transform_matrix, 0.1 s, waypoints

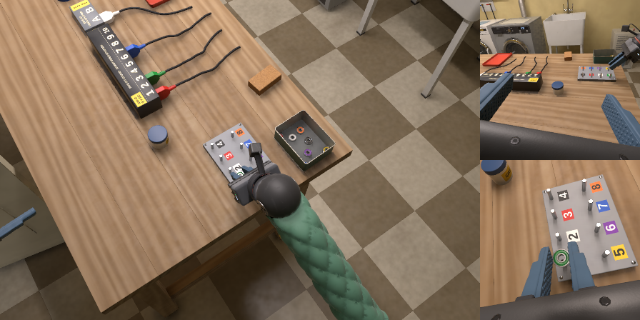R 861 219 82, 45 50 -74, 75 -66 0, 21. L 624 606 279, 86 -47 -19, -51 -80 -31, 110. Camera 438 99 1040, 43 12 -90, 27 -96 0
right matrix: 0.488 0.749 0.447 0.861 0.555 -0.662 0.503 0.219 0.673 0.002 -0.739 0.082; gripper: 0.021
left matrix: 0.010 -0.511 0.859 0.624 -0.365 -0.802 -0.473 0.606 0.931 -0.309 -0.194 0.279; gripper: 0.110

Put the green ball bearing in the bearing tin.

right matrix: 0.492 0.745 0.451 0.871 0.551 -0.668 0.501 0.210 0.674 0.002 -0.739 0.094; gripper: 0.000
left matrix: 0.009 -0.511 0.859 0.625 -0.366 -0.802 -0.473 0.605 0.931 -0.310 -0.194 0.279
